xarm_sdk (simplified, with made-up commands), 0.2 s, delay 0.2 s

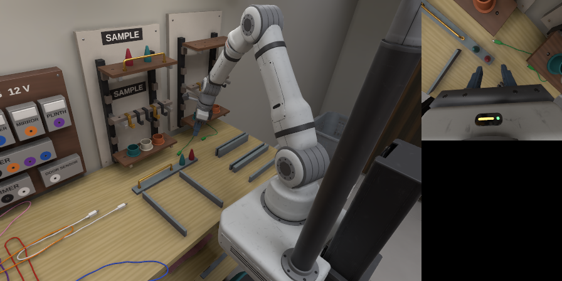R 598 -76 170, 19 15 -97, 75 -65 5, 42. Base. Camera -169 586 793, 59 -59 -55, -67 -74 8
arm.set_servo_cartesian([597.7, -76.2, 170.2, 177.2, -13.9, 49.7])
arm.set_gripper_position(323)
base.move(0.0, 0.0, 0.0)

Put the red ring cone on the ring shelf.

arm.set_servo_cartesian([595.9, -60.9, 106.0, 179.6, -19.7, 45.0])
